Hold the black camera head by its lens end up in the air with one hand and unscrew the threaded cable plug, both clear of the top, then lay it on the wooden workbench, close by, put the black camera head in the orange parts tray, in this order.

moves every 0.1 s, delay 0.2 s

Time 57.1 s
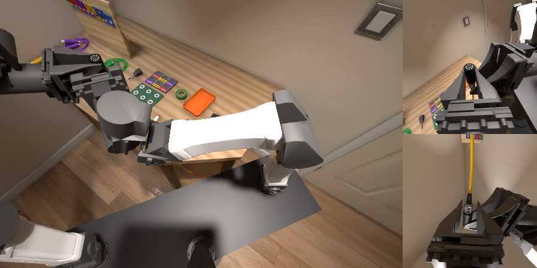C561 R442570329457484589412486455033 L446557326592524532531510405022

R493501496510444495500
R494502495511441494500
R496502493510441494500
R498503493510442493500
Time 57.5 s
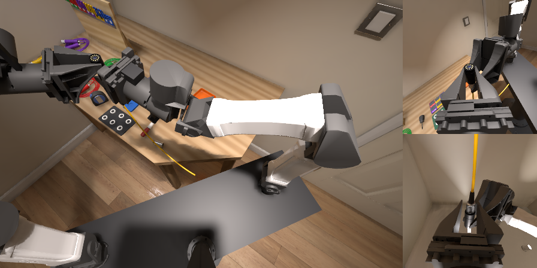C561 R440569329413478544455498411033 L446557326592524532531510405022

R500505495509448493500
R501506496508454494500
R501505497506465495500
R501504498505475496480
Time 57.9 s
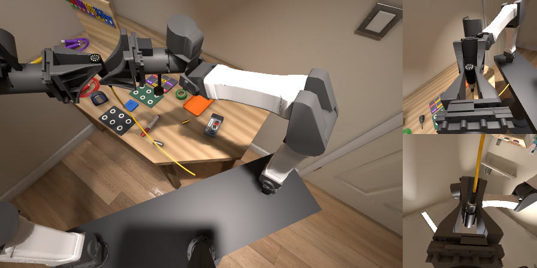C561 R438568327407482470528514405033 L446557326592524532531510405022

R501503499503485497500
hold
hold
hold
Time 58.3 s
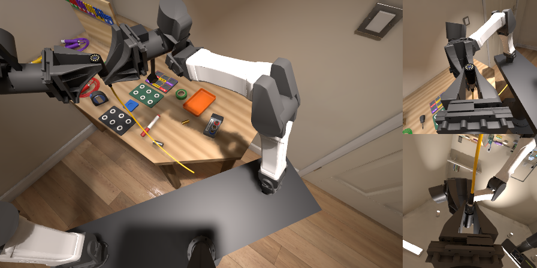C561 R439568326423489437561517423017 L446557326591524533531511406022

R499503501499505500494
R499503502498512501500
R499502504495523501500
R500502505493533502500
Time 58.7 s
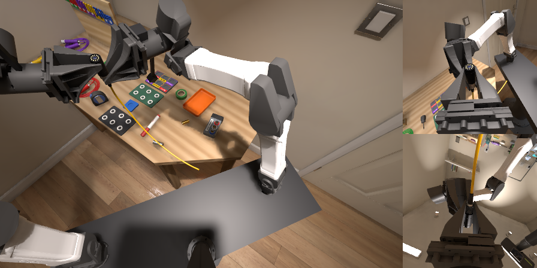C561 R439568325423489437561518423017 L446557326591524533531512406022

R500502506491543503500
R501502506489551503500
R503503506488557504500
R505503506488560504500
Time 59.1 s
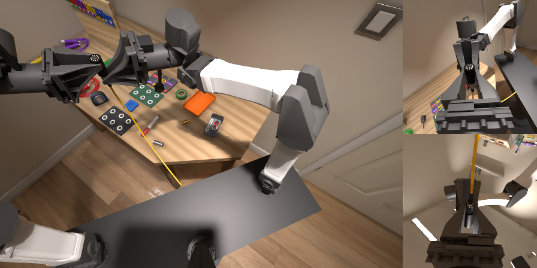C561 R439568327406483472526513404017 L446557326591524533531512406022

R506503505488559504500
R507504503488557505500
R507505499489551505500
R506505497490545504500
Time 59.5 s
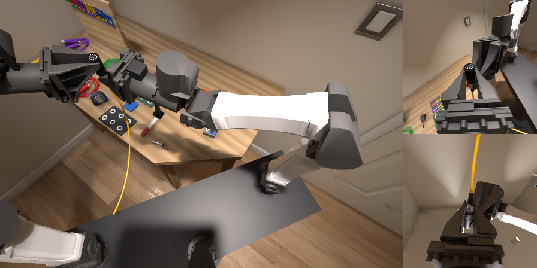C561 R440569329414480548452498412017 L445557327591523533532511406022

R504506497492535502500
R502506497494526501500
R500506498497515500500
hold
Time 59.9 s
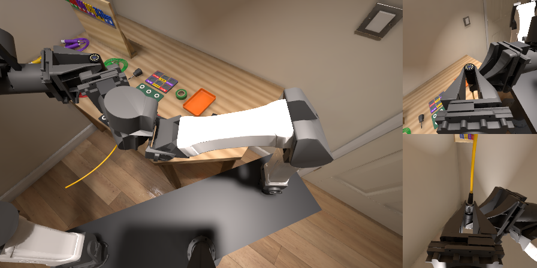C561 R443570329458485590411485456017 L446557326591524533531509405022

R500505500
hold
hold
hold
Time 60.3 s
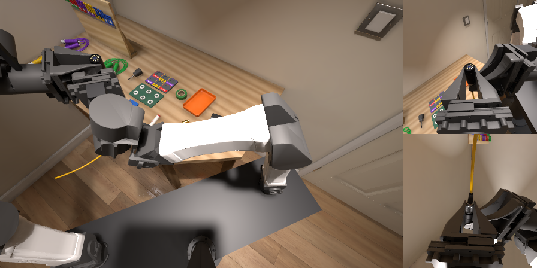C561 R443571329470487595407483468017 L446557326591524533531509405022

hold
hold
hold
hold
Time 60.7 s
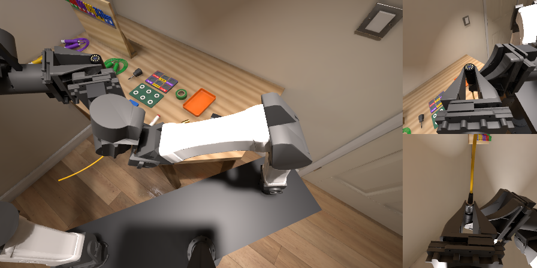C561 R443571329470487595407484468017 L446557326591524533531510405022

R500502500500501499516
hold
hold
hold
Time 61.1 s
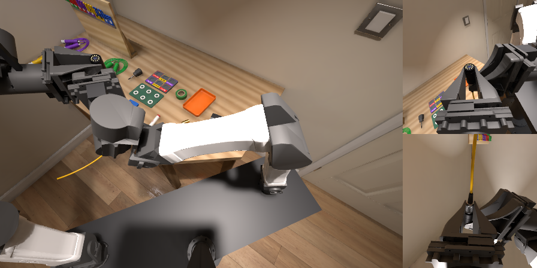C561 R443571328470487595407484468025 L446557326591524533531510405022

hold
R499500501500496500500
R499500501502489500500
R497499501504479499500
R496499501506469498500
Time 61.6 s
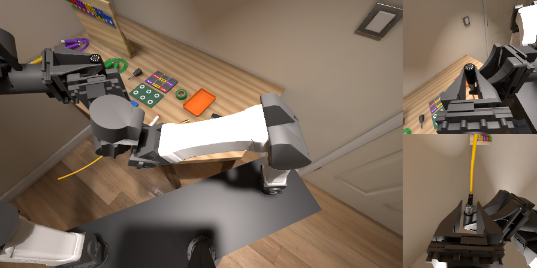C561 R443571329469487594407484468033 L446557326591524533531510405022

R495499500507459497500
R494500499509451496500
R493501497510445495500
R494501495510441494500
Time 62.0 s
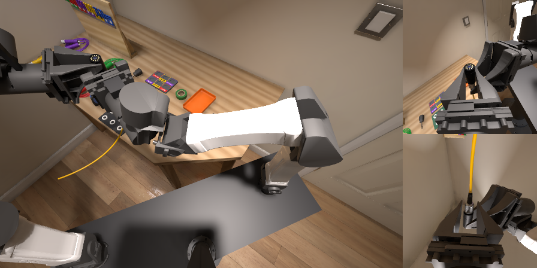C561 R441570330438481576424490435033 L446557326592524532531510405022

R495502493510440494500
R498501493510442494500
R500503494510447494500
R501503495509453495500
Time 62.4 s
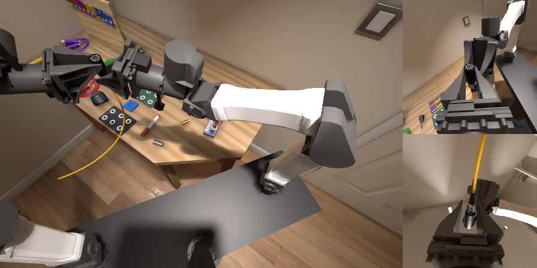C561 R438568328403478509489506401033 L446557326592524532531510405022

R501504497507462495500
R501503498505472496480
R501503499504483497500
hold
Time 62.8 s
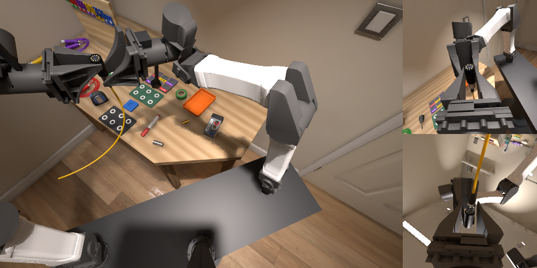C561 R438568326416486448550516415033 L446557326592524532531510405022

R499502501501498500500
hold
R499503501499504500494
R499503502497511500500
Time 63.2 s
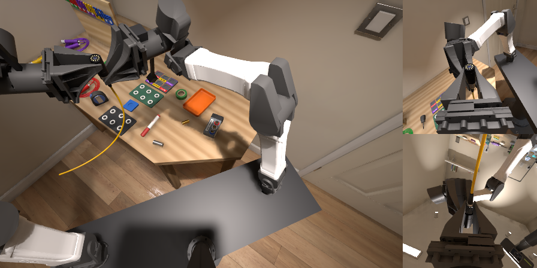C561 R439568326424490436562518424017 L446557326591524533531511406022

R499503504495521501500
R499502505493531502500
R500502506492541502500
R501502506490549503500
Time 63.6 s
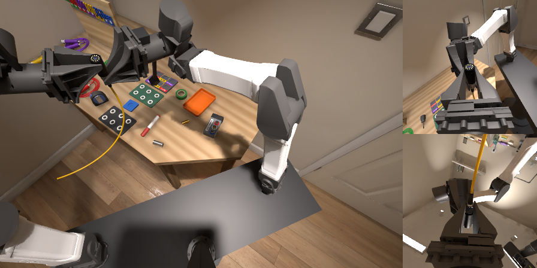C561 R438569326417487446552516416017 L446557326591524533531511406022

R503502506488555504500
R505502506488559505500
R507502505488560505500
R508503503488559505500
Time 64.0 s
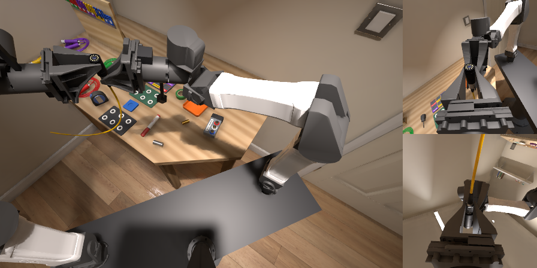C561 R439569328402481505494506400017 L446557326591524533531511406022

R508504500489553504500
R506506498491546503500
R504506497492537502500
R502507497494527501500
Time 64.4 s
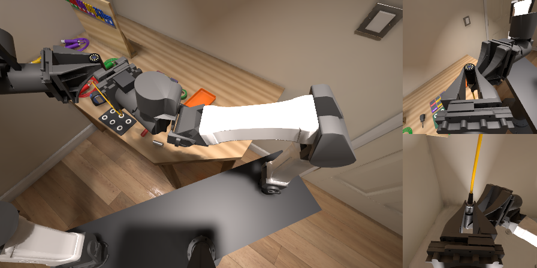C561 R442570330435482574427490433017 L446557326591524533531510406022

R501507498497516499500
R500506499499508498500
hold
hold
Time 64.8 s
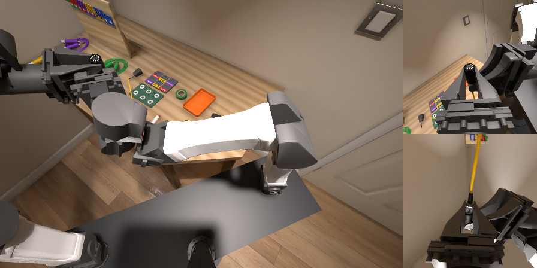C561 R443570329468486594408482466017 L446557326591524533531509405022

hold
hold
hold
hold
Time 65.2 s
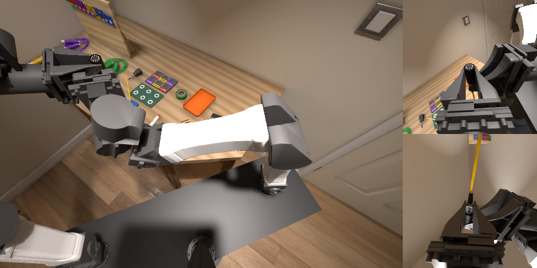C561 R443571329470487594407483468017 L446557326591524533531510405022

hold
hold
R501503500499501499516
hold
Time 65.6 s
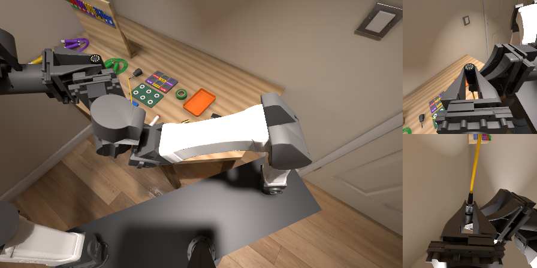C561 R443571329470487594407483468017 L446557326591524533531510405022

R500503501
R500501501
R500500500500499500500
R500500501501494500500
